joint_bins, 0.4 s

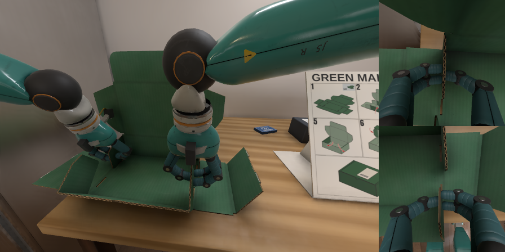R joints 89 25 -85 96 -109 78 0, 425 34 47, 18 0 -98, 2 -100 1, 0, tips 0 -9 129, 12 5 130, -12 6 130. L joints 70 70 -82 109 -128 56 -21, 507 277 24, 43 0 -90, 0 -100 0, 0, tips 0 9 129, 12 -6 130, -12 -5 131. Torso joints 480. Base. Head 8 23. Camera 199 12 271, 91 13 -39, 14 -99 0

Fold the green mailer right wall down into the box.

121 114 137 68 172 132 71 1 128 128 128 128 128 128 128 128 128 128 128 128 128 128 128 128 1 128 128 128 128 128 128 128 128 128 128 128 128 128 128 128
